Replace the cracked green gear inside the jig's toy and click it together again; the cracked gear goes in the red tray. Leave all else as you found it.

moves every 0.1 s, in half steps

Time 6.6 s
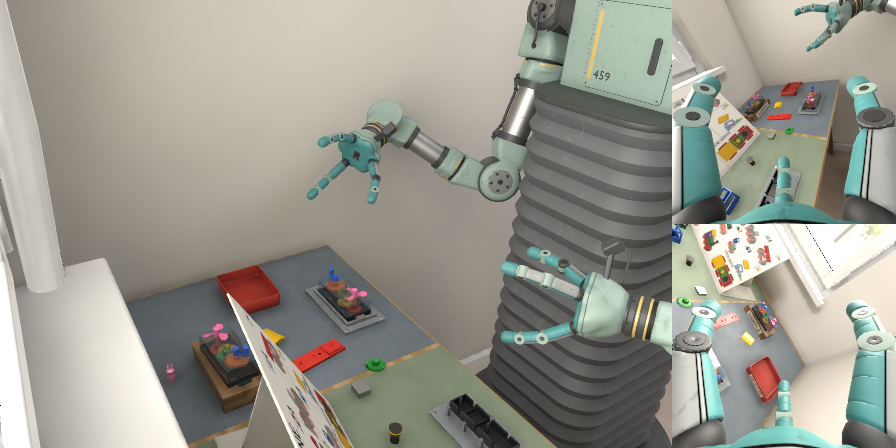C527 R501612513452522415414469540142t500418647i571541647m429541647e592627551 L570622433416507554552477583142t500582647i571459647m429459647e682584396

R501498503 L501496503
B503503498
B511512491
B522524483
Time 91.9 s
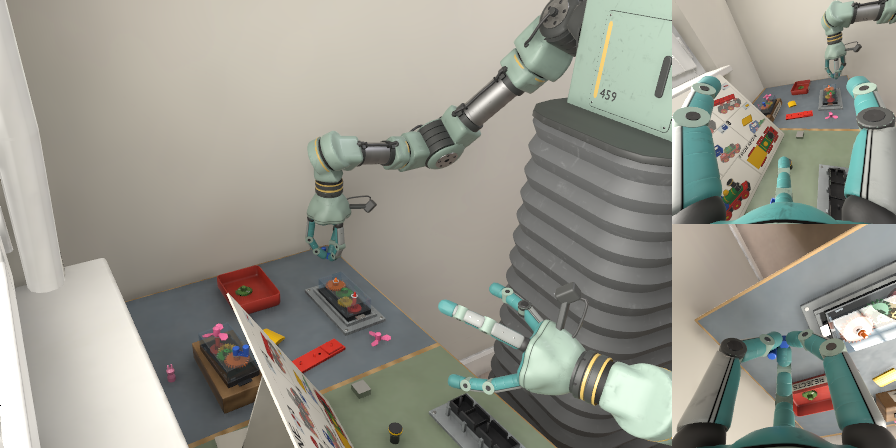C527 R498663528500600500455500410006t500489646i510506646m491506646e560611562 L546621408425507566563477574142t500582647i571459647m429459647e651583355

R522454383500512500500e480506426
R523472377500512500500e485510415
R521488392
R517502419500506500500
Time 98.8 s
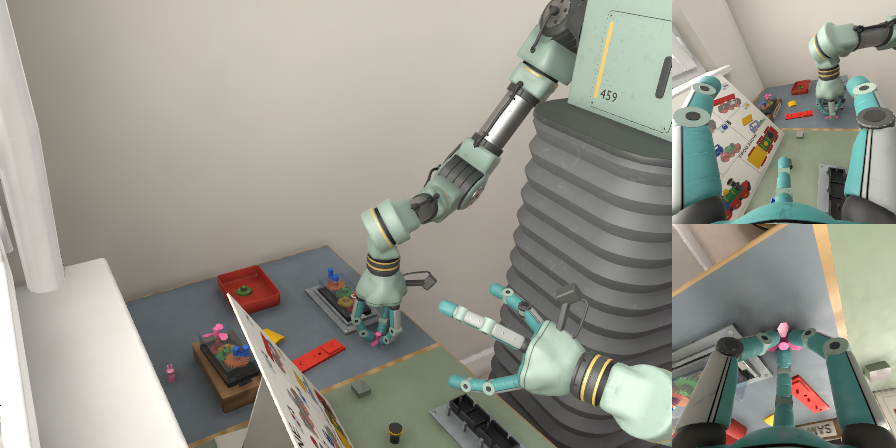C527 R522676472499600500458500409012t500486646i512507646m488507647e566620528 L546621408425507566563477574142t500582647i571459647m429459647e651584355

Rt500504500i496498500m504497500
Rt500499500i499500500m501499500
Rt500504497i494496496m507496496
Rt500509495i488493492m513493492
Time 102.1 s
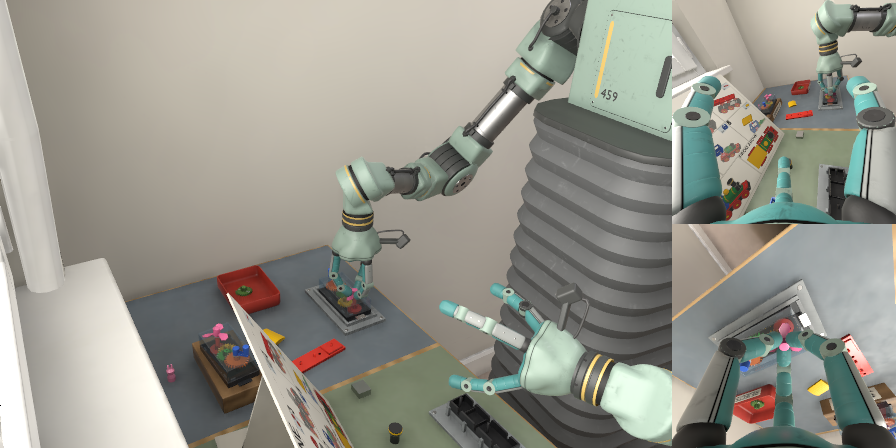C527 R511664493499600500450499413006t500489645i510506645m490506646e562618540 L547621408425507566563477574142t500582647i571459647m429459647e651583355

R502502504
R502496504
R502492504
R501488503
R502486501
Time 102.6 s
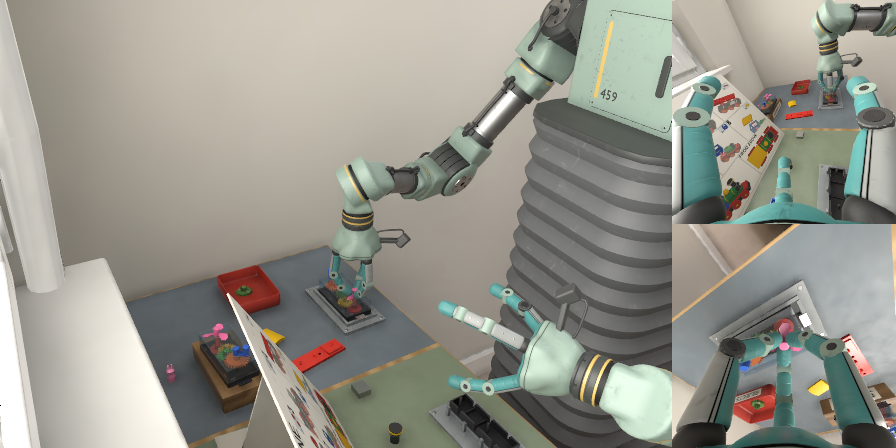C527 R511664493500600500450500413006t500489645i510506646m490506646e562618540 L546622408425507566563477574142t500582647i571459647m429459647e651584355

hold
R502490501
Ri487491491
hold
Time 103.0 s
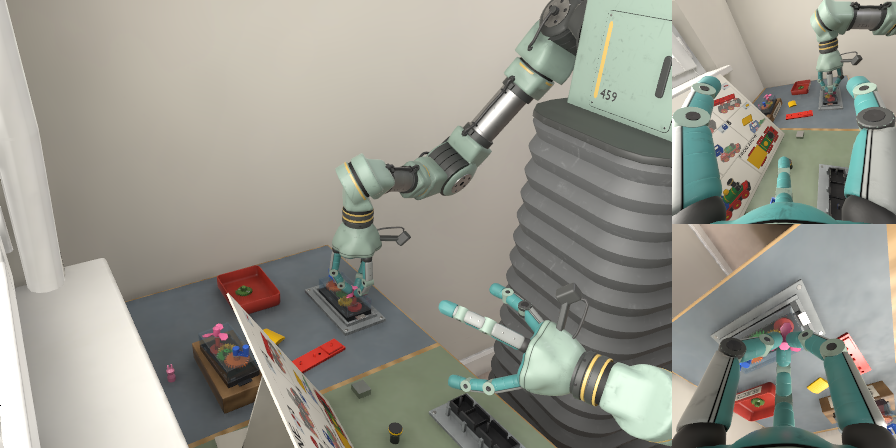C527 R511663493499600500450499413006t500489645i510506646m490505646e562617540 L546621408425507566563477574142t500582647i571459647m429459647e651583355

R501496503
hold
hold
R502502504t500508496i490493494m511494494
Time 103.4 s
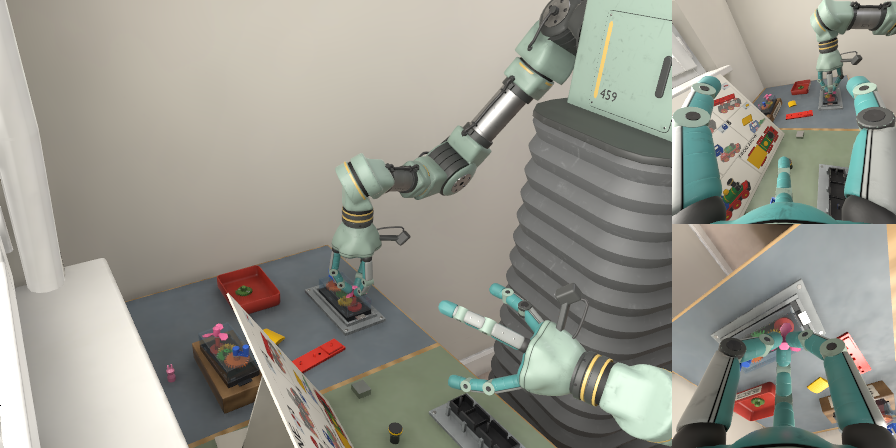C527 R511663493499600500450500413006t500489645i510506645m490505646e562617540 L546621408425507566563477574142t500582647i571459647m429459647e651583355

R503508502t500503499i496498498m504498498
Rt500499500i501500500m499500500
R502502501t500498500i502501500m498501500
R502478501t500497500i503501500m498502500
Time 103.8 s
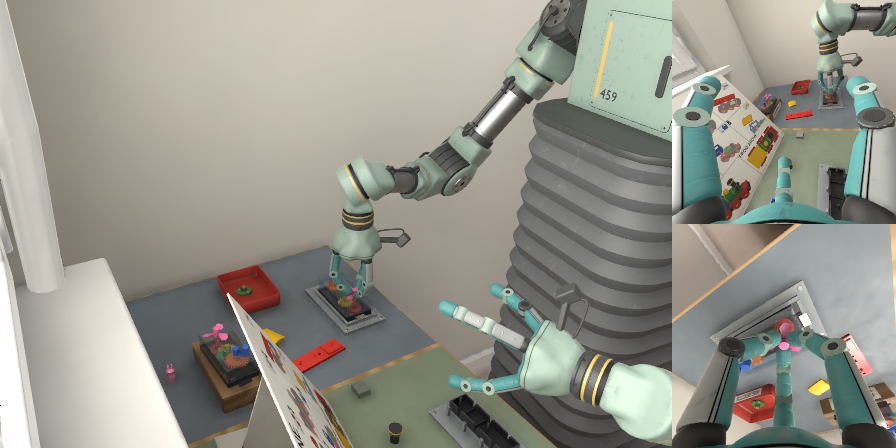C527 R511664493500600500450500413010t500487646i511506646m488506646e562618540 L546621408425507566563477574142t500582647i571459647m429459647e651583355

R501450498495500504500t500496500i503502500m497502500
R504418486488500516500t500488500i511506500m489507500e500500507
R509398468478500529500t500483500i515509500m485509500e510506506
R516404437473500538500i513508501
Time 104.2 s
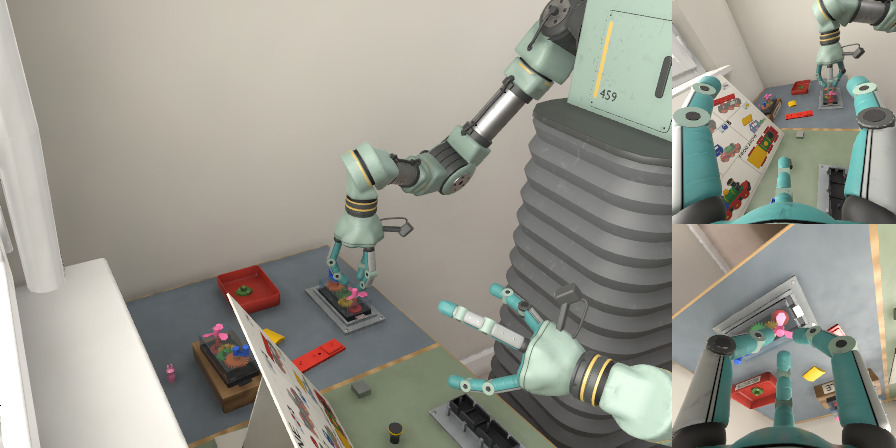C527 R511655491494600495450493413031t500476646i520511646m480511646e562618541 L546621408425507566563477574142t500582647i571459647m429459647e651583355

R522418411470500543500t500492501
R524438391470500543500m496502501
R525452390471500541500i502501500
R518466418477500531500t500499500
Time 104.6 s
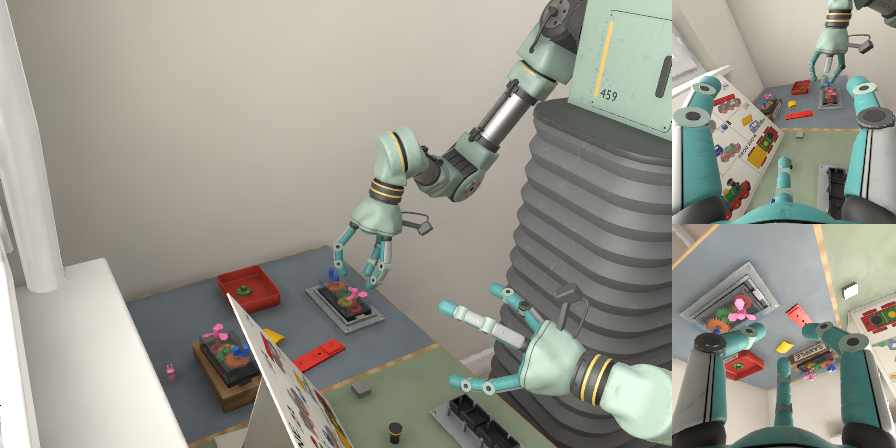C527 R513644476473594481454470416049t500468647i528516647m472516647e567621537 L546621408425507566563477574142t500582647i571459647m429459647e651583355

hold
R504488481
hold
hold
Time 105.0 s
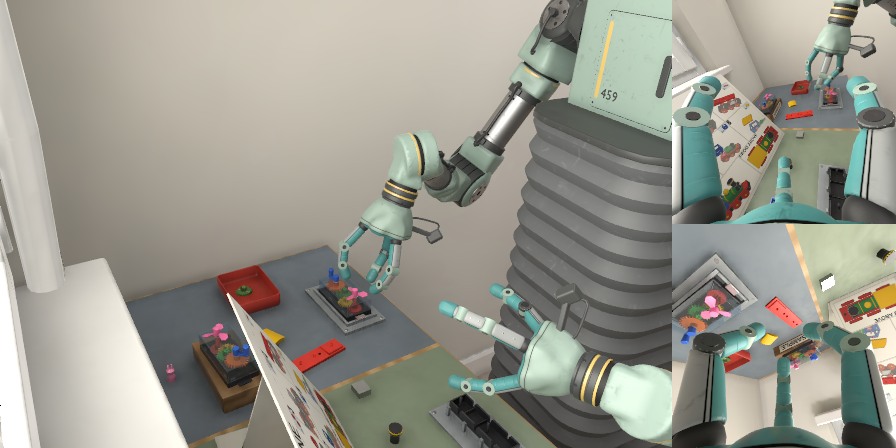C527 R514642470465591476457462418050t500467647i528517647m471516647e569622536 L546621408425507566563477574142t500582647i571459647m429459647e651583355

hold
hold
hold
hold
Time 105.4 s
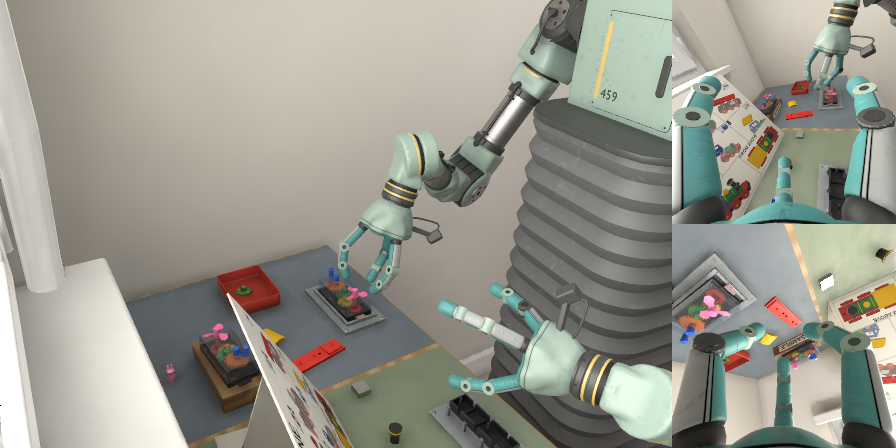C527 R514642470465591476457462418050t500467647i528517647m471516647e569622536 L546621408425507566563477574142t500582647i571459647m429459647e651583355

hold
hold
hold
hold
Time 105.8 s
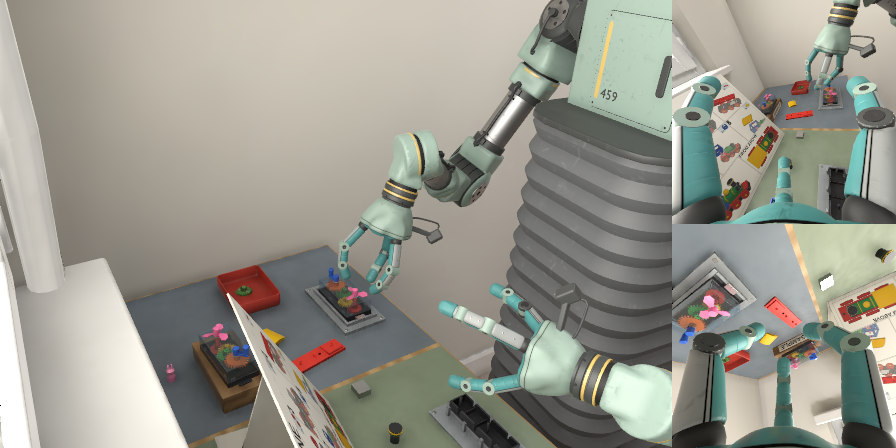C527 R514642470465591476457462418050t500467647i528517647m471516647e569622536 L546621408425507566563477574142t500582647i571459647m429459647e651583355

done
